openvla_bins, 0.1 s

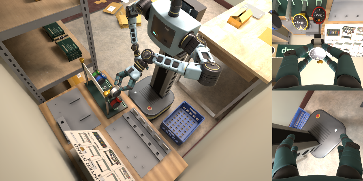R 50 -213 1690, 26 86 43, -92 10 37, 112, tips 19 -66 131, 19 66 131, -19 66 131, -19 -66 131. L -86 -22 935, -69 70 19, 61 70 -37, 19, tips 19 17 129, 19 -18 130, -19 -22 131, -19 22 131. Base. Camera 1880, 9 -52 -85

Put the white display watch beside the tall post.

128 128 128 128 128 128 255 128 128 128 128 128 128 128 128 128 128 128 128 116 118 137 128 129 130 11 128 128 128 128 128 128 128 128 128 128 128 128 128 128 128
